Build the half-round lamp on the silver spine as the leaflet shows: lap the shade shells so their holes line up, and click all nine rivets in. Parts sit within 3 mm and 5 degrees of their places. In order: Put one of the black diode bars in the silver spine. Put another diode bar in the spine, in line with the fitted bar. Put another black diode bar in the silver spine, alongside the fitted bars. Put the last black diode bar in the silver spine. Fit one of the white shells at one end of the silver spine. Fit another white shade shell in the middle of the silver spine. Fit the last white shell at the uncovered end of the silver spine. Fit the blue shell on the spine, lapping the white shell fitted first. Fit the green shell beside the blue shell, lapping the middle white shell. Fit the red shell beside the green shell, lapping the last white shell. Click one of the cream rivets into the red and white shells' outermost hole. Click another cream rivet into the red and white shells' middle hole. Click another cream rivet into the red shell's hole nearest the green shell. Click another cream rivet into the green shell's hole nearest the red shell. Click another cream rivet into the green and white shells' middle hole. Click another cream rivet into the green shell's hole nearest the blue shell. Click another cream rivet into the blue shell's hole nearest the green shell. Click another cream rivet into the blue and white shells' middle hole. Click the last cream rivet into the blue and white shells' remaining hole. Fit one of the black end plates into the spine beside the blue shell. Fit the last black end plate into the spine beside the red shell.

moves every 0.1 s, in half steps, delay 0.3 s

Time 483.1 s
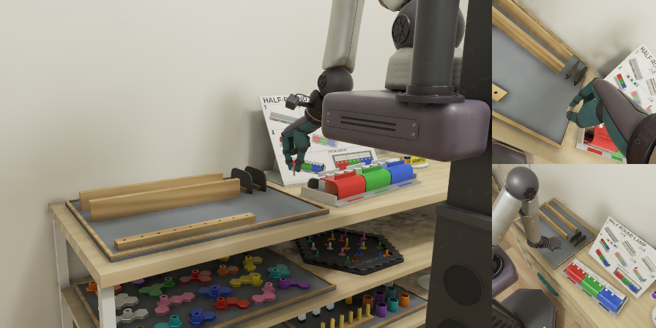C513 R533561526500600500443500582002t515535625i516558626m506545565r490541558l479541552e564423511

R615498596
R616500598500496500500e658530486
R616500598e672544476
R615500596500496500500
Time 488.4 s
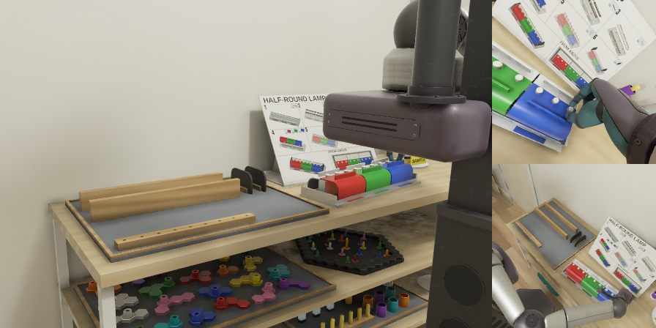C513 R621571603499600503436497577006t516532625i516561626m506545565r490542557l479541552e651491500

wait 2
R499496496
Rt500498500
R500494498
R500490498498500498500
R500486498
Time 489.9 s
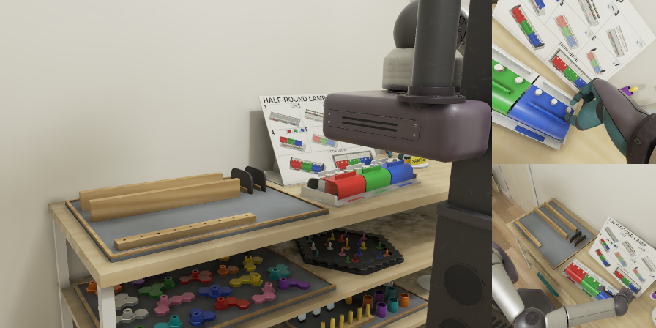C513 R621569603500600500436500577009t516530625i516563626m506544567r490541560l479539555e650488501

Rt499507499i500496500m500501504r500499505l500501504
Rl500501503
Ri500495500m500501503
Rt500504500i500495500
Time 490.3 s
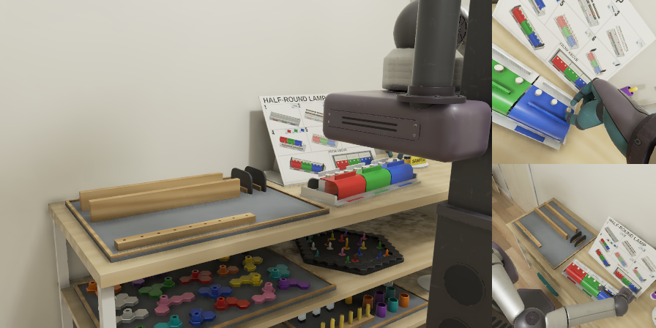C513 R621569603500600500436500577006t515531625i516562625m506543571r490541564l479538558e650488501

Rt500503500i500495500
Rt500503500i500495500
Rt500504500i501495500
Rt500504500
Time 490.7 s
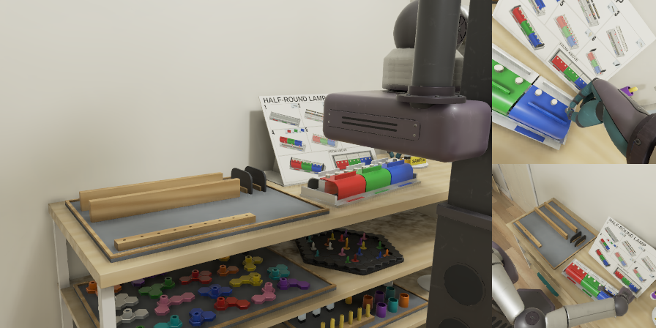C513 R621569603500600500436500577000t515538624i516556626m506544574r490540566l479539560e650488501

R499500496t500501500i500497499
R501508496t501507498i501491497m500500499r500500498l500500499
R501514496t501506498m500500497r500500497l500500497
R503518493t501505498i501494498r500500497
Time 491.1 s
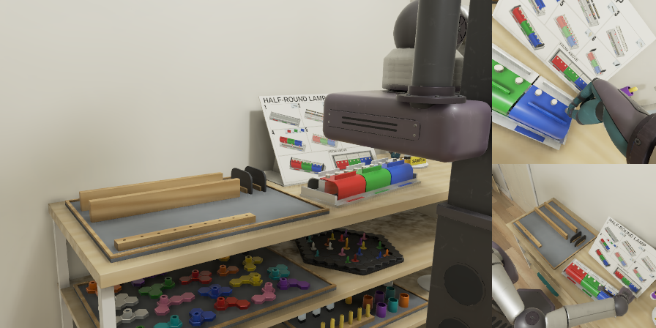C513 R621569603500600500436500577000t515541625i517553626m506544574r490540566l479539560e650488501

R503522493t501508497i502492497m500500497r500500497l501500497
R505528491m500500497l501501498e501526496
R505530491m500500497r500501498l500501498e501526494
R504528489i501491497e500520500
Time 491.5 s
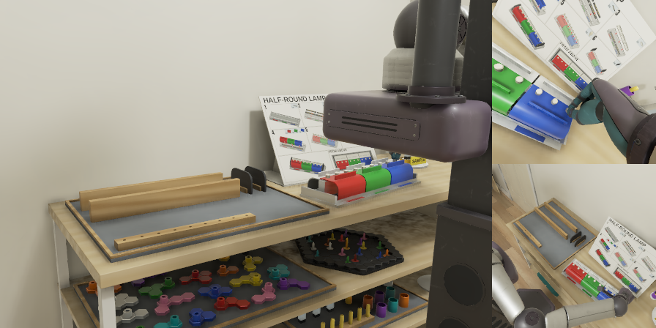C513 R621570603500600501436499577000t515541624i517551626m506544571r490540563l479539557e650488501

R504528489t501509497i501490496m500500498r500501498
Rt501510497i501489496m500500498l500500499
Rt501511496i502488495m500501498r499501498l500501498
Rt501512496i502486495m500501498r499501498
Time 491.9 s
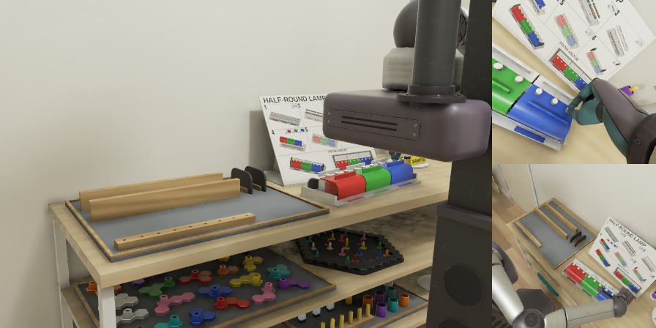C513 R621570603499600502436498577000t515541624i517552626m506544568r490541561l478540555e651490500

Rt501513495m500501497r500501498l500501498
R503522491t501511496i502488495m500500499r500500499l500500499
R501510496t501502498i500497498m500499503r500500502l500500502
R500502498t501493500i499508500m500498508r500500504l501498505
R500498498t500490500i498512500m500499508r500499504l500499504
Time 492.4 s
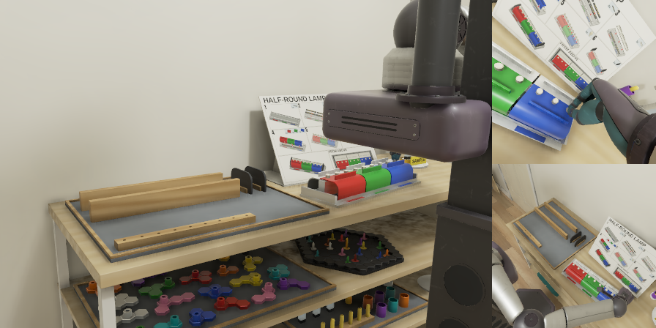C513 R621570603499600502436498577000t514542624i517551625m506545564r490542558l478541552e651490500

R500496498i498513499m500500506r500500502
Rt500495501i499512499r500500502l500500502
R498498500i499507500r500500502
R498504498i500501501r500500502
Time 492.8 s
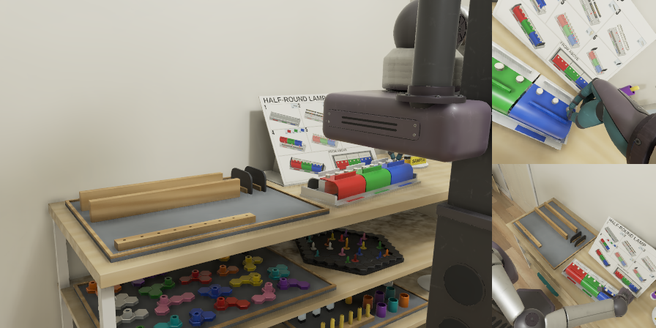C513 R621570603500600500436500577003t515533624i516559625m506543573r490541562l478540557e651489501

R498508498i500498501r500500502l501500501
R498510498
Ri500498500r500499501
R500504498r500499501l500499501
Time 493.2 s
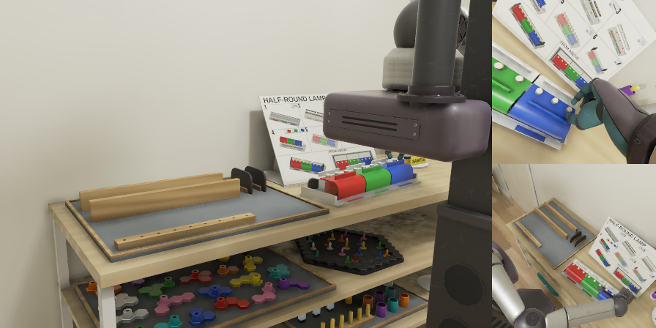C513 R621571603500600500436500577008t515531625i515565625m506544574r490541564l478540558e650489501

hold
hold
hold
hold
Rt500506500i500495500
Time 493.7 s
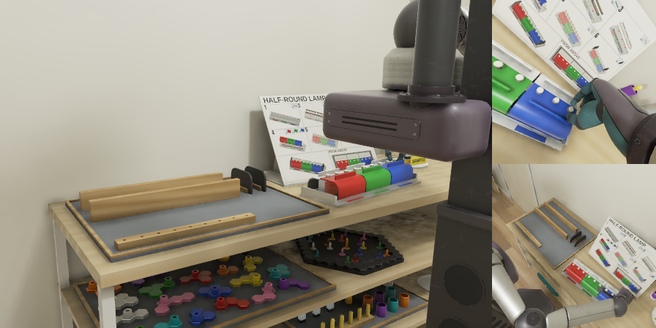C513 R621572603500600500436500577007t515531625i515563625m506544574r490540566l478539560e650490501

hold
Rt500506500i501495500
Rt500504500i500499500
Rt501506498i501494498m500500499r500500499l501500499
Rm500500497r500500497l501501498
Rt500507498i501492498l501500497
Rm500500497r500500497
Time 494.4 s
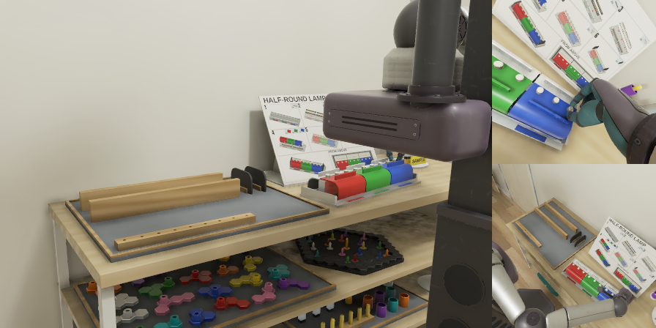C513 R621571603500600500436500577001t515535625i516560626m506544574r490540565l479539559e650490501

R498498498m500500497l500500498
R500496498i501494498r500501498
hold
R500496498
hold
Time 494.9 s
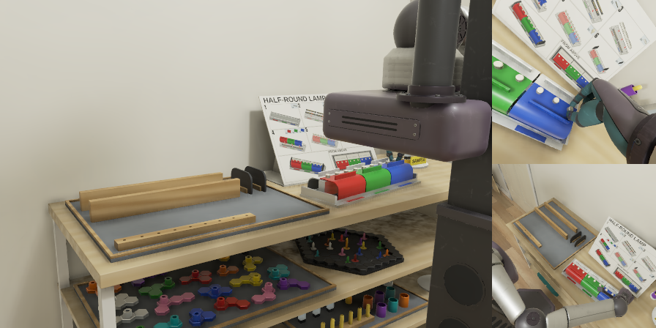C513 R621571603500600500436500577001t515535625i516559626m506544570r490540562l479539556e650490501

hold
Rt500503499i500497499
Rt500500499i500499500
R500498498t500498500i500502500
Rt500496500i500504500
Rt500496500i499504499
Rt500496500m500500501r500500501
Rt501498500i499500500m500500502r500500502l500500502
Rt500500499i500499500r500499503
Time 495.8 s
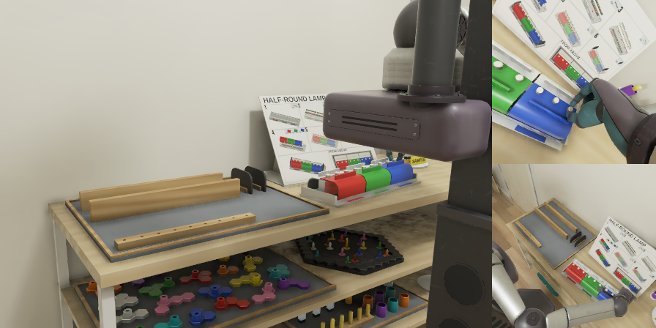C513 R621571603500600500436500577004t515533625i516561626m506544569r490541561l479539556e650490501

Rm500500502r500500502
Rm500500502r500500502l500500501
R498496498l500500501
R498494498
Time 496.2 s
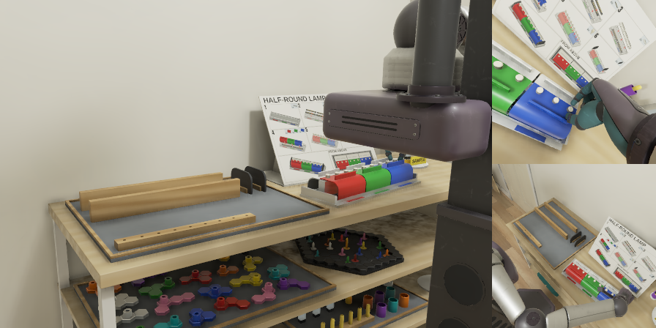C513 R621571603500600500436500577008t515531624i515563625m507544571r490540564l479539557e650490501

R497482496m500500501
R497464496l501500501
R476456492500510500500m500500502r500500501
R438464482500526500500t500501500e500426500
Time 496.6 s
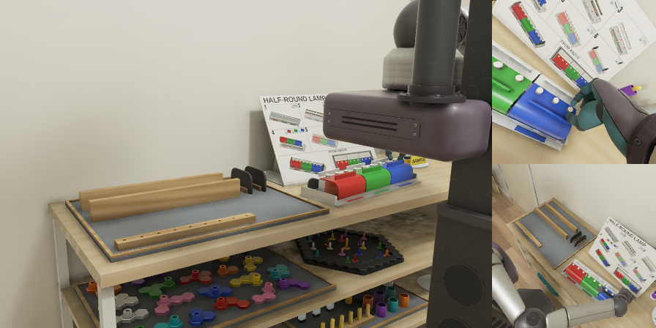C513 R621571603500600500436500577007t515531624i515563625m507544573r490541565l478539558e650489501

R404480471498540500500e480386515
R383492465498548500500e442348544
R382498463498550500500e392320571
R397500464500544500500e353324581
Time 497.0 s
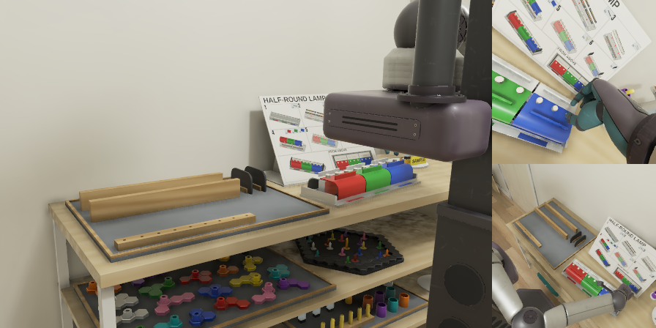C513 R613565601501600500445500584007t515531624i515563625m507543574r490541566l479539559e650478501

R414500468500538502500e315342583
R426496472500534502500e282366579
R431494475498532502500e262394566
R432490479500536500500e251424549
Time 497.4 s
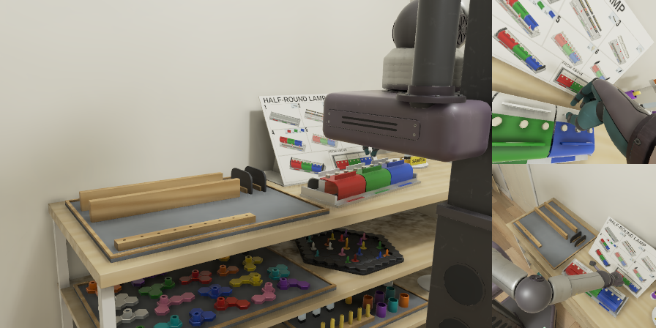C513 R595566596501600499467501594006t515532624i515563625m507544574r490541566l479539559e630451514

R426488480502538500500
R417488477502540498500
R404492473502544498500
R392494469500550498500
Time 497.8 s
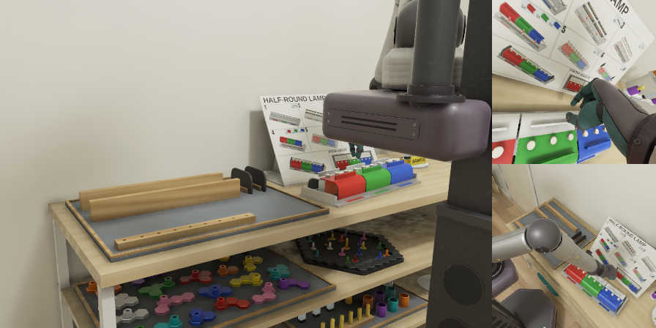C513 R583566592499600498485502599006t515532624i515563625m507544574r490541566l479539559e592437523

R379496465500554498500
R370496461500558498500
R363498458500558498500
R359498456500560498500
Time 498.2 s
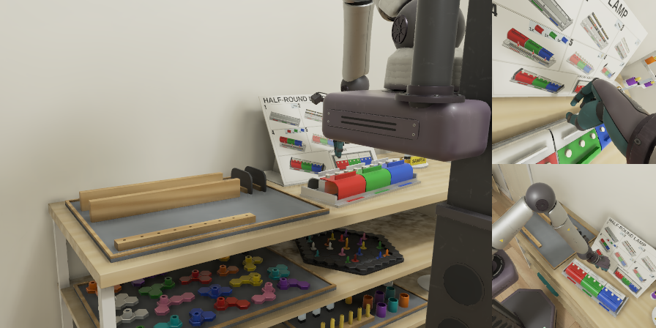C513 R567565588499600498512502599006t515532624i515563625m507544574r490541566l479539559e555436520

R357500457500560498500
R357500457500560500500e347582373
R357500455498560500500e379582382
R359500456498560500500e408580400
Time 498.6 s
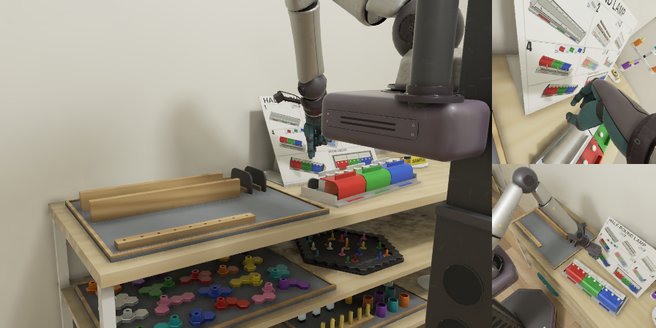C513 R545565582499600498543502590006t515532624i515563625m507544574r490541566l479539559e520445503

R363500458498558500500e430578420
R372502460498556500500e450574443
R399514466498544500500e468562469
R431528477498530500500
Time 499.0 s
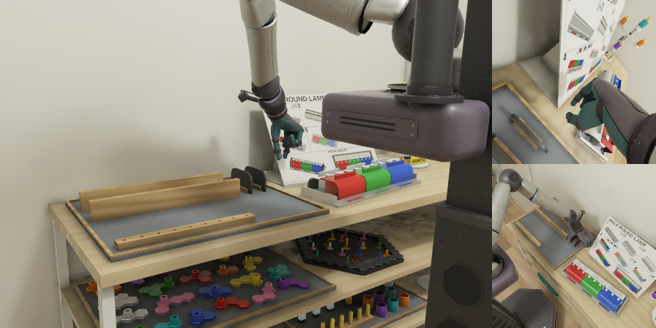C513 R522565575498600498570503571006t515532624i515563625m507544574r490541566l479539559e503457485

R465528486500518500500
R485518492500508500500
hold
hold
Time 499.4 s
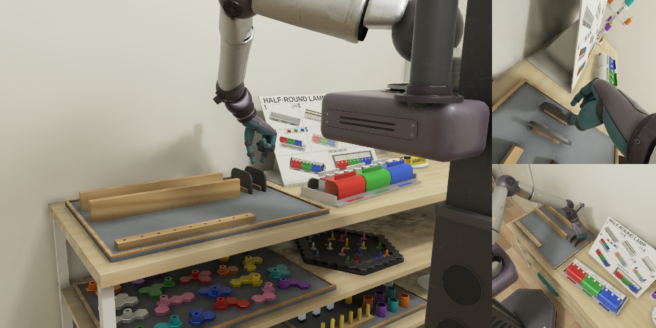C513 R509567571497600498583503556006t515532624i515563625m507544574r490541566l479539559e499465481

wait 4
R504498501
R507498503
hold
hold
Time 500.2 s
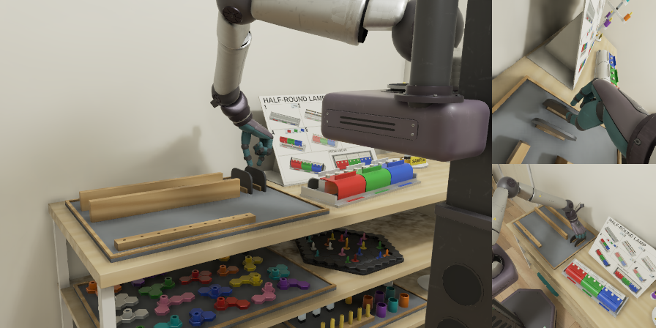C513 R507569571497600498584503554006t515532624i515563625m507544574r490541566l479539559e498467481

hold
hold
hold
hold
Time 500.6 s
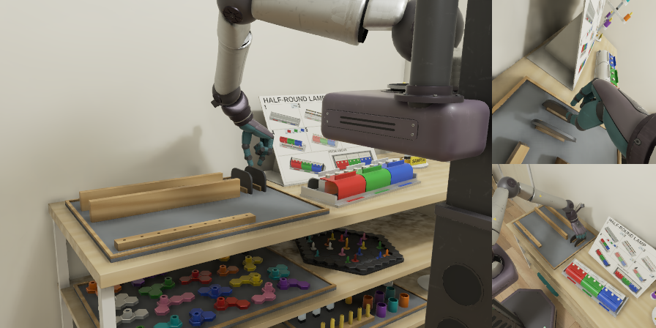C513 R508569571497600498584503554006t515532624i515563625m507544574r490541566l479539559e499467482

hold
R502508498
R502516498
R502524498
R504524499
hold
R504508499
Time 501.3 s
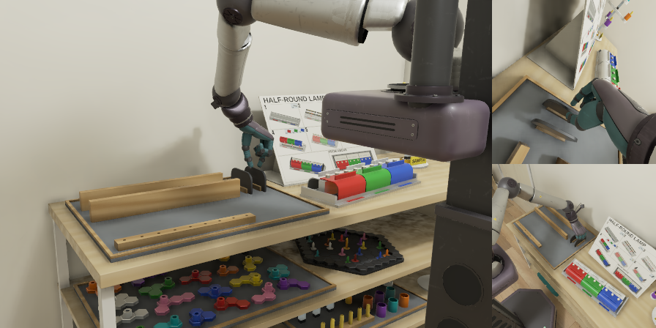C513 R508571571497600498584503554006t515532624i515563625m507544574r490541566l479539559e498469482

hold
hold
hold
Rt500503500i500496500
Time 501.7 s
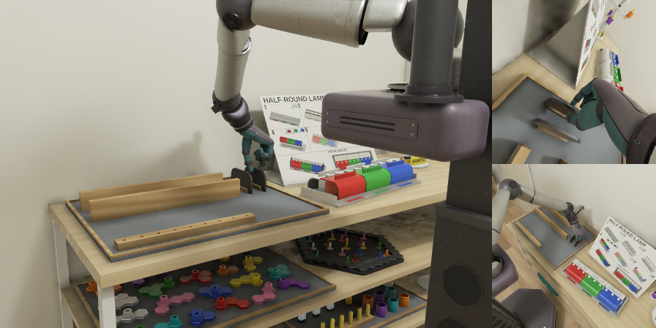C513 R508573571497600498584503554006t515532624i515563625m507544574r490541566l479539559e498470482

hold
Rt500503500i500496500
Rt500503500i501495500
Rt500503500
Rt500503500i501495500
Rt500503500i500495500
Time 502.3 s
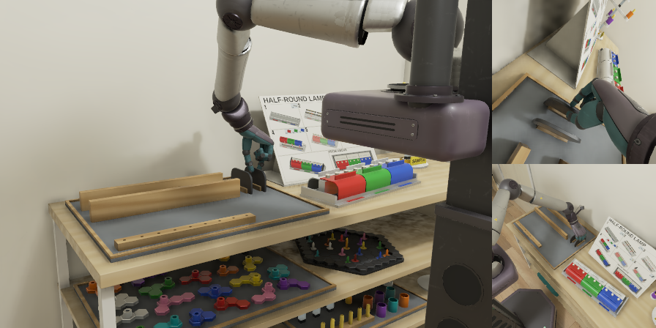C513 R508573571497600498584503554001t515535624i516559625m507544574r490541566l479539559e498470482

Rt500501500i500498499
Rt501505498i501494497m500500498r500500499l500500499
Rt501510496i502491495m500500497r500500497l500500497
Rt501511496i502490496m500500497
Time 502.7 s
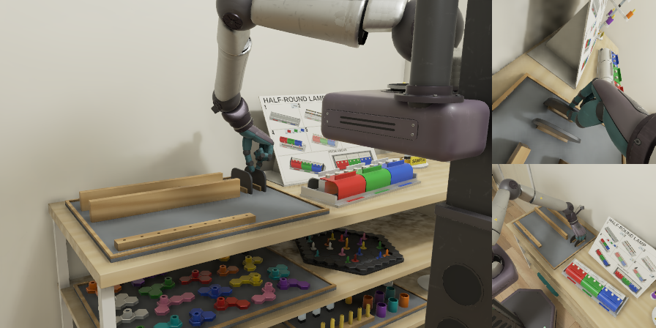C513 R508573571497600498584503554000t515536624i516555626m507544574r490541566l479539559e498470482

Rm500500497r500500497
Rm500500497r500500497l501501498
Rm500500497l501501498
Rm500500497r499500497l500501498
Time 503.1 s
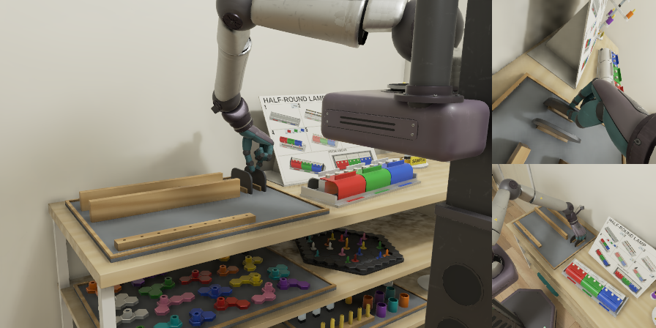C513 R508573571497600498584503554000t515538624i517554625m507544571r490541563l479539557e498470482

hold
Rm500500497r500501497l500500498
R502486500
R502460500m500500497r500501497l500501498
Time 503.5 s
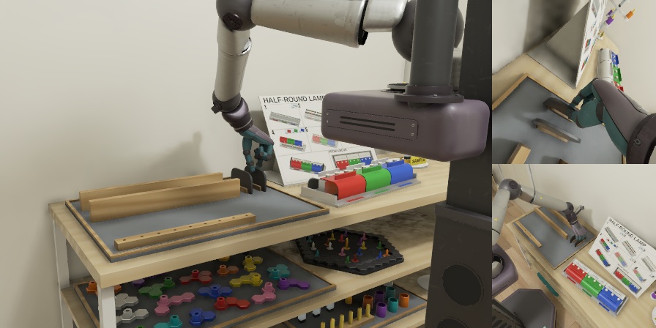C513 R508573571497600498584503554000t515538624i517554625m507544567r490541560l479540554e498470482

R504428499
R510398500
R532390509m500501498r500501499l500501499
R566402519500498500500
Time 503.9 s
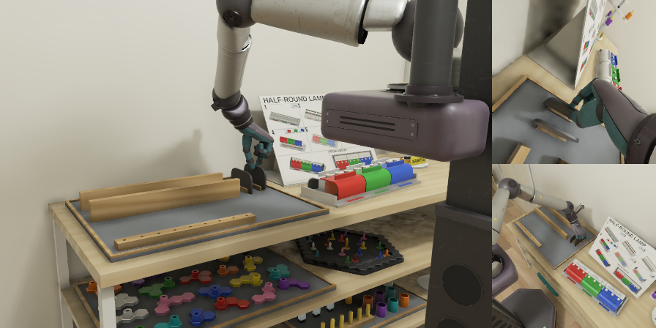C513 R508570571497600498584503554000t515538624i517554625m507544565r490542557l479541552e498469482

R598430530
R622460539500496500500
R634482541
R641492542500496500500
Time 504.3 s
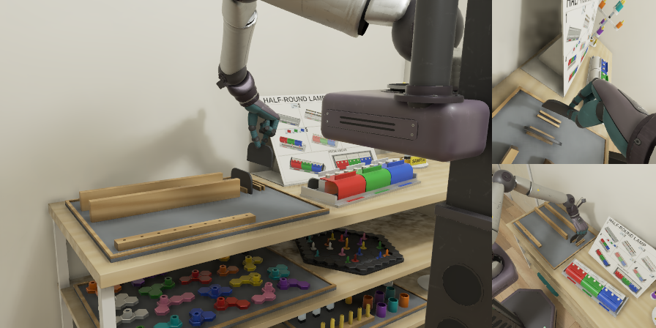C513 R516553574497600498584503555000t515538623i517554625m507545562r490542556l478542551e502455481

R643496541500496500500
R643498543500496500500
R643498543500496500500
R643498543500496500500
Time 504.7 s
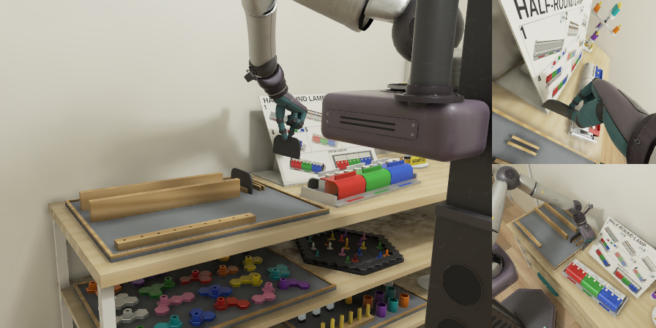C513 R534551580497600498583504556000t515538623i517554625m507545562r490543556l478542551e507450487

R643498543500496500500
R643498543502496500500
R643498543502496500500
R643498543502496500500
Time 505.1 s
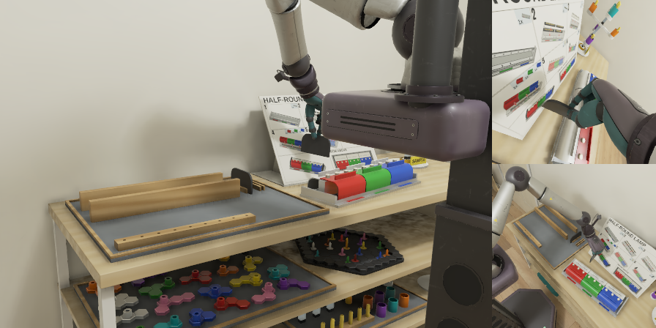C513 R560551588497600497581504558000t515538623i517554625m507545562r490543556l478542551e519446502

R643498543500496500500
R643498541500496500500
R641498542500496500500
R641498542502496500500
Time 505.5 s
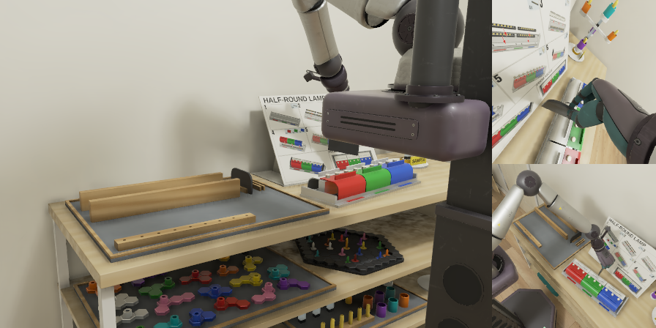C513 R583551595497600498580504560000t515538623i517554625m507545562r490543556l478542551e533444514

R641498542502496500500
R641500542502496500500
R632516539500496500500t502509497
R613542534
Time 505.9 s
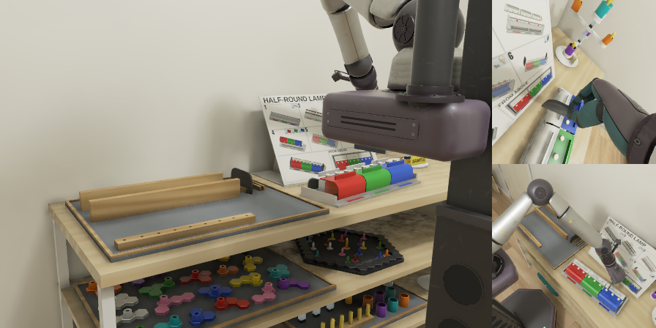C513 R605551602497600497578504562000t515538623i517554625m507545562r490543556l478542551e551444523

R583558523500498500500
R549556512502498500500
R523546504
R508538501
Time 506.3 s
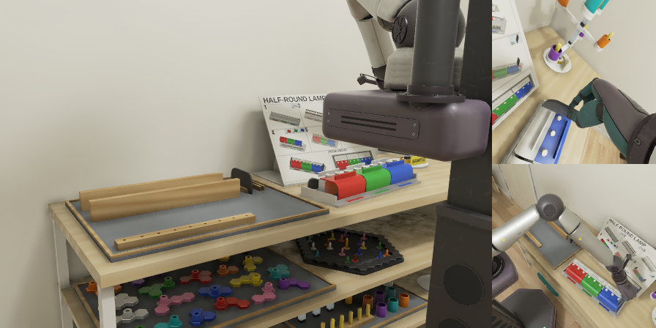C513 R623555607497600497577504563000t515538623i517554625m507545562r490543556l478542551e564447529

R502530498
hold
hold
hold
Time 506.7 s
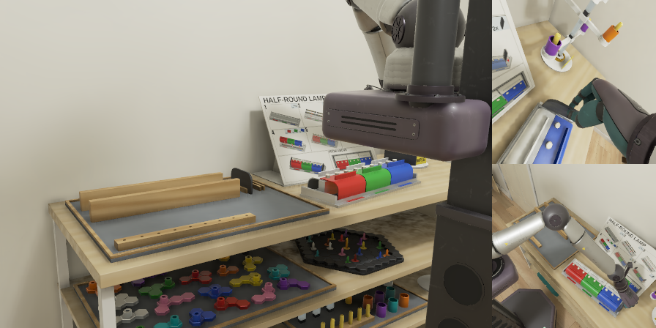C513 R627563609497600497577504564000t515538623i517554625m507545562r490543556l478542551e570454533

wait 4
R497498496
hold
hold
hold
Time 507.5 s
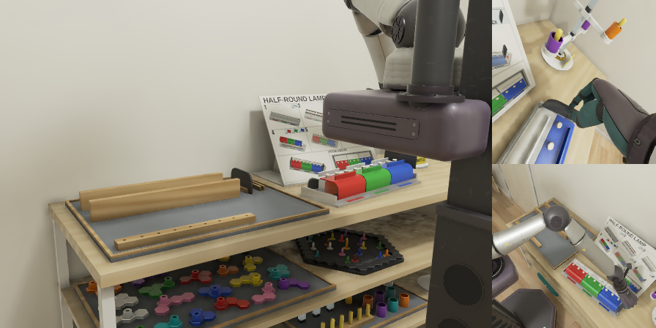C513 R627564608498600498577503564000t515538623i517554625m507545562r490543556l478542551e570456533

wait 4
R497504494503508495500
R494510491505514491500
R492516491505514491500
R495516493505512493500
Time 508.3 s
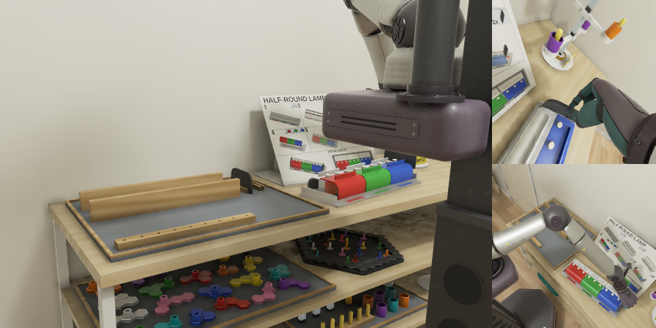C513 R627564608498600498577503563000t515538623i517554625m507545562r490543556l478542551e569456533

R499518494
R501520496
R500524498
R500524498t503509497
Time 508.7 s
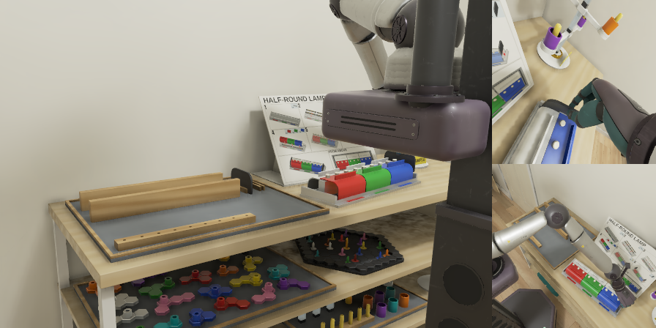C513 R626567607502600500581498558000t515538623i517554625m507545562r490543556l478542551e563460534

R500518498
hold
hold
hold
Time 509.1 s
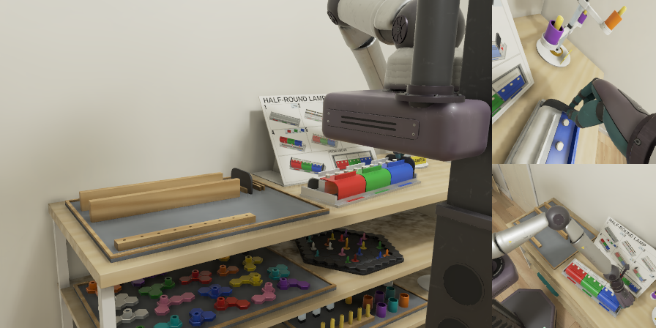C513 R626571607502600501582498557000t516538624i517554625m507545562r490543556l478542551e562465534

hold
Rt501505499i500495499
R500498498t500499500i500499500
Rt500498500i500502500
R500498498t500496500i500504499
Rt501496500
